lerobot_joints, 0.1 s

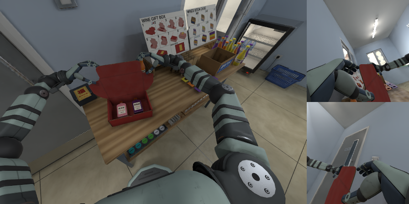R joints 85 38 94 58 -11 -65 -57, 605 -104 1058, -19 89 -43, 41 46 79, 70, tips 12 -2 104, 18 81 105, 3 81 105, -10 81 102. L joints 83 42 103 58 6 -68 -69, 602 134 1057, -17 -89 -43, -42 46 -78, 70, tips 13 2 105, 18 -80 106, 3 -81 105, -10 -81 102. Torso joints 640. Base. Camera 128 -21 1366, 59 -17 -79, -28 -96 0
{"right_j1.pos": 84.5, "right_j2.pos": 38.4, "right_j3.pos": 94.4, "right_j4.pos": 57.7, "right_j5.pos": -10.7, "right_j6.pos": -65.1, "right_j7.pos": -56.5, "right_grip.pos": 87, "right_thumb_x.pos": 12.1, "right_thumb_y.pos": -1.9, "right_thumb_z.pos": 104.2, "right_index_x.pos": 17.6, "right_index_y.pos": 80.6, "right_index_z.pos": 105.1, "right_middle_x.pos": 3.2, "right_middle_y.pos": 80.9, "right_middle_z.pos": 105.3, "right_ring_x.pos": -10.3, "right_ring_y.pos": 81.1, "right_ring_z.pos": 101.9, "left_j1.pos": 82.5, "left_j2.pos": 41.5, "left_j3.pos": 103.0, "left_j4.pos": 58.0, "left_j5.pos": 6.3, "left_j6.pos": -67.5, "left_j7.pos": -68.9, "left_grip.pos": 86, "left_thumb_x.pos": 12.8, "left_thumb_y.pos": 1.6, "left_thumb_z.pos": 104.6, "left_index_x.pos": 17.6, "left_index_y.pos": -80.2, "left_index_z.pos": 105.7, "left_middle_x.pos": 3.1, "left_middle_y.pos": -81.1, "left_middle_z.pos": 105.2, "left_ring_x.pos": -10.3, "left_ring_y.pos": -80.6, "left_ring_z.pos": 101.9, "t1.pos": 639.8, "forward.pos": 0.0, "left.pos": 0.0, "turn_left.pos": 0.0}

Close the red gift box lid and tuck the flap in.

{"right_j1.pos": 84.3, "right_j2.pos": 37.6, "right_j3.pos": 91.8, "right_j4.pos": 60.6, "right_j5.pos": -15.8, "right_j6.pos": -63.5, "right_j7.pos": -63.6, "right_grip.pos": 87, "right_thumb_x.pos": 12.1, "right_thumb_y.pos": -1.7, "right_thumb_z.pos": 104.2, "right_index_x.pos": 17.7, "right_index_y.pos": 80.6, "right_index_z.pos": 105.1, "right_middle_x.pos": 3.2, "right_middle_y.pos": 80.3, "right_middle_z.pos": 105.5, "right_ring_x.pos": -10.2, "right_ring_y.pos": 81.3, "right_ring_z.pos": 101.9, "left_j1.pos": 81.6, "left_j2.pos": 41.2, "left_j3.pos": 101.3, "left_j4.pos": 61.8, "left_j5.pos": 1.2, "left_j6.pos": -65.9, "left_j7.pos": -75.3, "left_grip.pos": 87, "left_thumb_x.pos": 12.9, "left_thumb_y.pos": 1.8, "left_thumb_z.pos": 104.5, "left_index_x.pos": 17.6, "left_index_y.pos": -80.2, "left_index_z.pos": 105.8, "left_middle_x.pos": 3.1, "left_middle_y.pos": -81.8, "left_middle_z.pos": 105.2, "left_ring_x.pos": -10.3, "left_ring_y.pos": -80.5, "left_ring_z.pos": 101.9, "t1.pos": 640.0, "forward.pos": 0.0, "left.pos": -0.1, "turn_left.pos": 0.0}
